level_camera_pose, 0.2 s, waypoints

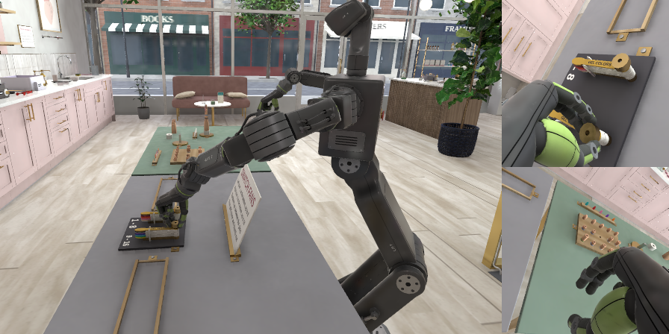R 89 294 1625, 0 100 1, -98 0 17, 33, tips 15 23 124, 24 70 126, 6 71 125, -10 40 66, -22 39 60. L -221 500 932, 0 100 0, 86 0 -50, 16, tips 16 -32 124, 24 -64 125, 5 -61 125, -10 -43 56, -22 -42 51. Base. Camera 561, 1 32 95, 100 -2 0
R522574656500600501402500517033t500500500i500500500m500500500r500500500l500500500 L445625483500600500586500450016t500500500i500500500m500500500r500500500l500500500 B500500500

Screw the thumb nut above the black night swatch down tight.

Rt500499500m500499500 L445625483501600500574499433001t502478492i498514495m500509497r499500499
